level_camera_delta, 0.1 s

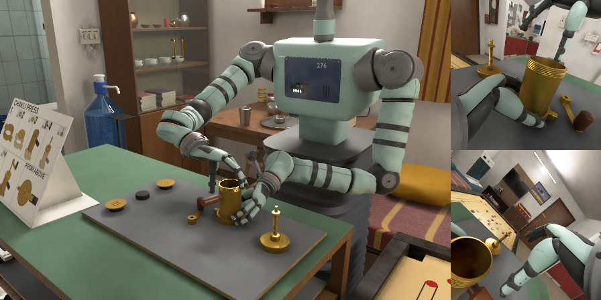R 4 356 778, 32 89 -32, 67 -45 -59, 81, tips 13 -20 100, 21 85 105, 6 85 106. L 15 465 855, -84 51 -15, -17 0 98, 60, tips 13 -1 106, 21 -71 106, 5 -76 105. Base. Camera 494, 0 32 95, 100 1 0

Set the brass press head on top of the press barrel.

R534497489503525515500t500511505i500500500m500500500 L501502499501499500485t504465497i496514499m500519497 B500500500
